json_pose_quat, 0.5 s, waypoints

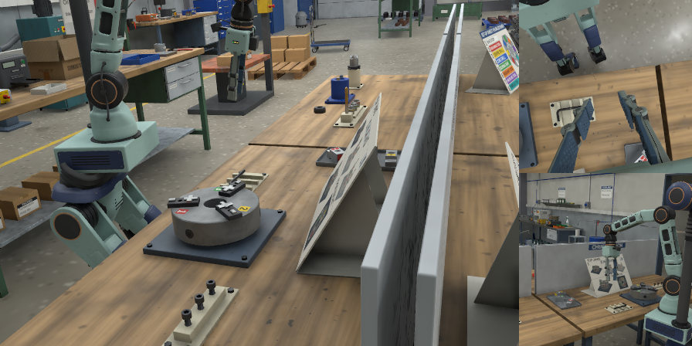R 396 64 249, -21 13 -97, 10 99 11, 50. Base. Camera 702 -1385 540, -16 92 -35, 99 14 -7
{"arm": {"position": [0.396, 0.064, 0.249], "rotation": [0.107, -0.046, -0.991, -0.059], "gripper": 0.050}, "base": [0.000, 0.000, 0.000]}

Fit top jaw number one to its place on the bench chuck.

{"arm": {"position": [0.516, 0.040, 0.205], "rotation": [0.124, 0.385, -0.903, 0.146]}}
